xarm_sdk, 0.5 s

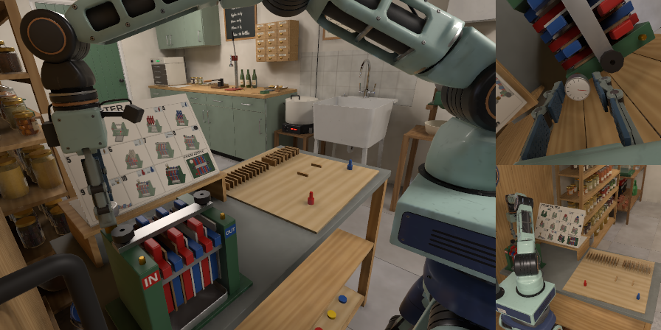R 506 441 241, 0 0 -100, -93 37 0, 50. Base. Camera 23 571 486, 63 -67 -38, -74 -67 -4
arm.set_servo_cartesian([506.2, 440.6, 241.3, -179.9, 0.0, -111.4])
arm.set_gripper_position(309)
base.move(0.0, 0.0, 0.0)

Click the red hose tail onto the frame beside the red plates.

arm.set_servo_cartesian([505.8, 437.6, 263.9, -179.9, 0.0, -111.2])
base.move(0.0, -0.2, 0.0)
